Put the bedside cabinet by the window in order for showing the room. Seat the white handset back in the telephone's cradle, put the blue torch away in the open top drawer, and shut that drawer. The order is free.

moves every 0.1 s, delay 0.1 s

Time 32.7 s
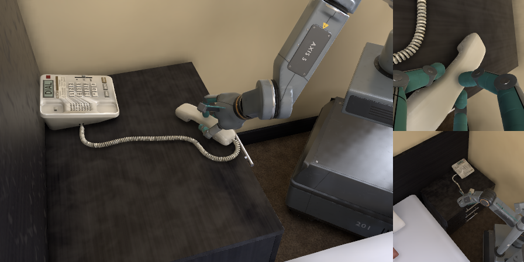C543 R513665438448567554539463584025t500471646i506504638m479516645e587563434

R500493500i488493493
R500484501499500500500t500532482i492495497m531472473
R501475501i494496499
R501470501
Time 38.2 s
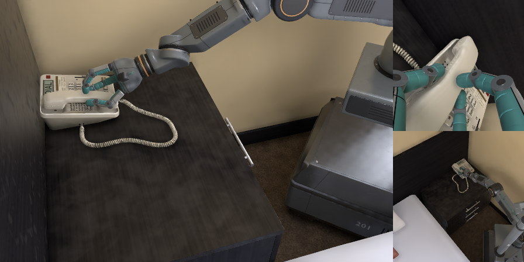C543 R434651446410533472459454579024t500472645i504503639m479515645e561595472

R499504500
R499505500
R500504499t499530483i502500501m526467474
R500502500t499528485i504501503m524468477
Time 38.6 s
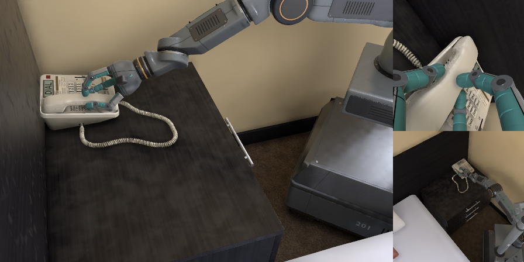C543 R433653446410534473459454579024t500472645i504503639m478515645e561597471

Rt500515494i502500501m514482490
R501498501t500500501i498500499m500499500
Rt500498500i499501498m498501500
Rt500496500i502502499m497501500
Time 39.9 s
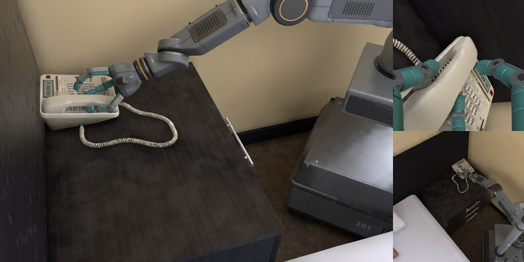C543 R434654446410534473459454579057t500463647i531518646m469519646e561598471

R501499501
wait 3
R506488503501500499500t500499500i501501500m499500500
R513477505501500497500
R524464509501501495500
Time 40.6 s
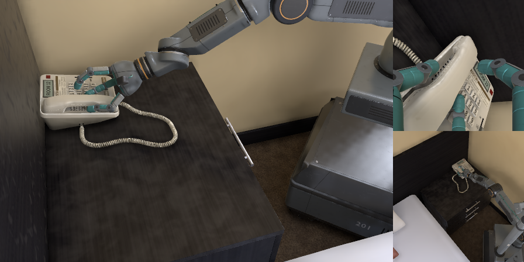C543 R434653446410535473459454579058t500463647i532519646m468519646e561597471

R535459512501501493500
R545460514501501491500
R550465515501501490500
R547473514501501491500
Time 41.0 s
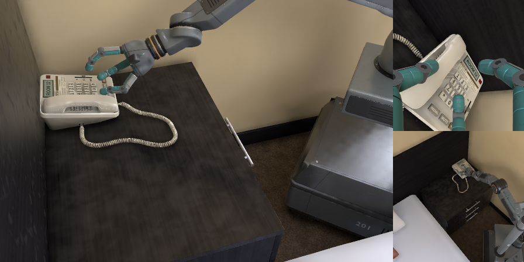C543 R445640450413541475457456579059t500462647i532519646m468519646e566576473

R540480512501501493500
R527488508
hold
hold
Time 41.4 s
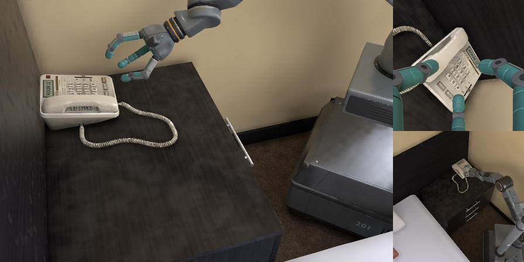C543 R457634454415548476454458579059t500462647i532519646m468519646e574560475

R502499500500500499500
hold
hold
R500498500
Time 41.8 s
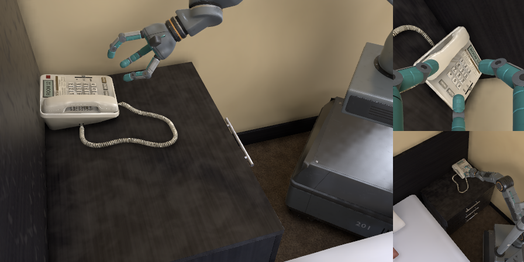C543 R458635454416549476454459579059t500462647i532519646m468519646e575559475

hold
hold
hold
hold
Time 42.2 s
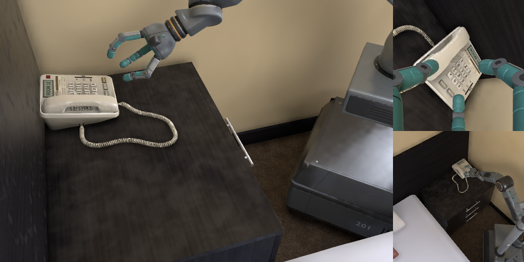C543 R458635454416549476454459579059t500462647i532519646m468519646e575559475

hold
hold
hold
hold
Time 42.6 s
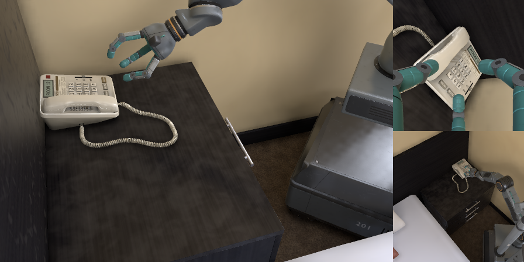C543 R458635454416549476454459579059t500462647i532519646m468519646e575559475

hold
hold
hold
hold
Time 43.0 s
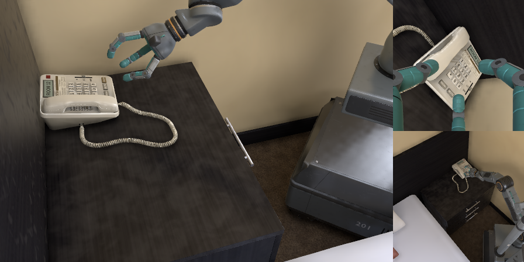C543 R458635454416549476454459579059t500462647i532519646m468519646e575559475

done
